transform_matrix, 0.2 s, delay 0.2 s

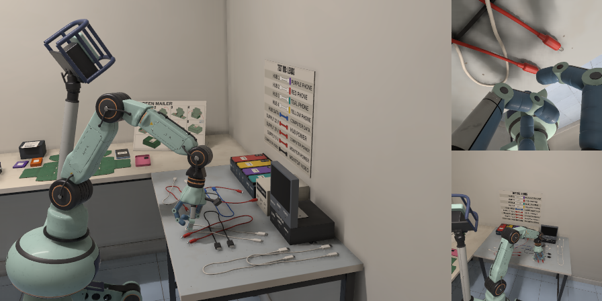R 374 -249 33, -22 -9 -97, -88 -41 24, 31, tips 0 28 102, 19 11 133, -18 11 133. Base. Camera 209 -1529 710, 22 93 -30, 97 -24 -2
matrix: 0.417 -0.881 -0.224 0.374 -0.909 -0.407 -0.094 -0.249 -0.008 0.243 -0.970 0.033; gripper: 0.031; thumb: 0.000 0.028 0.102; index: 0.019 0.011 0.133; middle: -0.018 0.011 0.133
base: 0.000 0.000 0.000

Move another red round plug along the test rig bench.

matrix: 0.409 -0.885 -0.224 0.375 -0.912 -0.399 -0.092 -0.250 -0.008 0.242 -0.970 -0.001; index: 0.018 0.010 0.133
